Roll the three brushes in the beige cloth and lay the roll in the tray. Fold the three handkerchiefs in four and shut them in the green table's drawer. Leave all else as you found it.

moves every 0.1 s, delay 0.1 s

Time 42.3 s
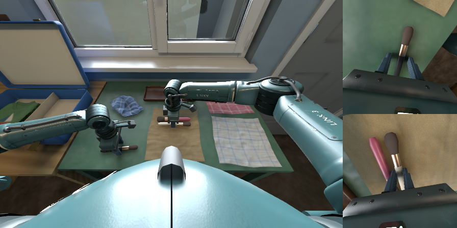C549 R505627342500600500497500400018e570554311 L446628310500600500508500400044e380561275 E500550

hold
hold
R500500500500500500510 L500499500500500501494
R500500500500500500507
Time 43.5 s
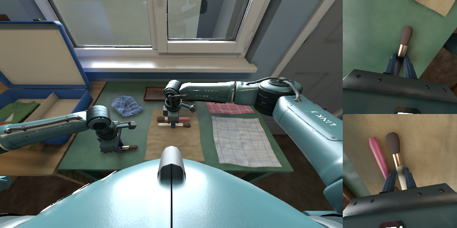C549 R505628342500600500497500400025e570554311 L446629310500600500509500400018e380561276 E500550

L500500500500500500494
hold
L500500500500500500494
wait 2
R500494500 L500495500
R501486500 L501489501e499493503
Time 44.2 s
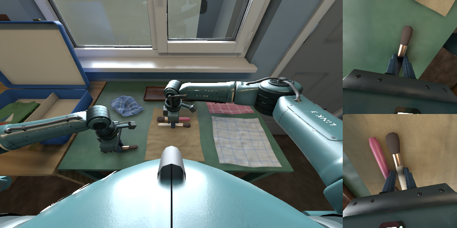C549 R505627342500600500497500400025e570554311 L446628310500600500509500400017e380561276 E500550

R507475500500501500500 L503480503
R514469500500503500500 L506475506
R527474501500505500500 L511478510500501500500
R539484501500506500500 L514485514
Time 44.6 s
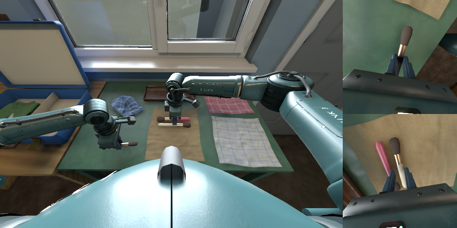C549 R509617342500600500494500400025e577548311 L448620312500600500508500400017e381558279 E500550

R546490502499507500500 L516490516500502500500
R548492502499507500500 L518493517
R547494502500508500500 L522495520500502500500
R546494503500509500500 L527495522500502500500
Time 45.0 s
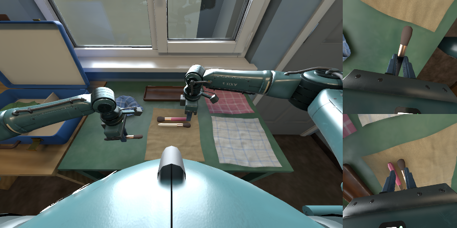C549 R528612342500600500484500401025e594546305 L455616318500600500506500400017e388559287 E500550

R543494505500511500500e529492484 L533496524500502500500
R539495505500511500500 L538496525500502500500
R534496505500511499500 L541497525500502500500
R530497505499510499500 L541497524501502500500
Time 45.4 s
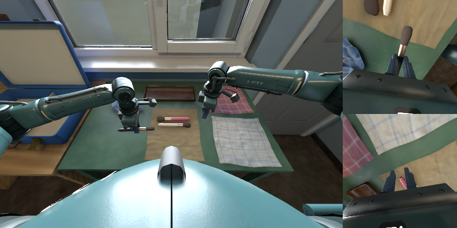C549 R545610344500600500469500405025e605543298 L470614328499600499503499400017e403561299 E500550

R525498506500510500500 L541499523501502499500e539498523
R522499505500509500500 L541499522501502499500
R519499504500508500500 L542502521501502500500
R516500504500507500500 L542504520
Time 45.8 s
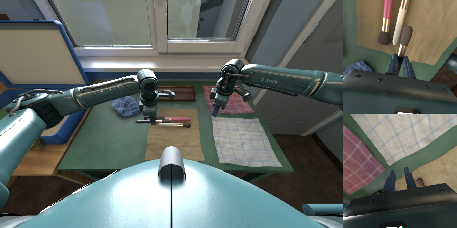C549 R556609346500600500457500410025e609542294 L487614337500600500500500400017e420561308 E500550

R513500503500506500500 L541508518500501500500
R510500502500505500500 L538511516
R506500501 L528510512501501499500
R503500501500502500500 L518507507
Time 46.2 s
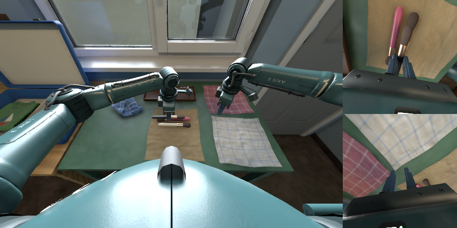C549 R561609347500600500449500414025e611542292 L504617344499600499499499400017e437562311 E500550

L508504503
hold
L500500500
hold
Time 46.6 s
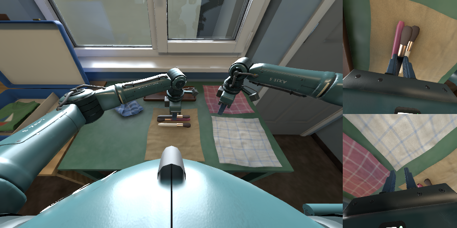C549 R561609347500600500448500415025e611543293 L508619345500600500498500400017e439562311 E500550

hold
L500500498
L500500495
L500501489
L500501485
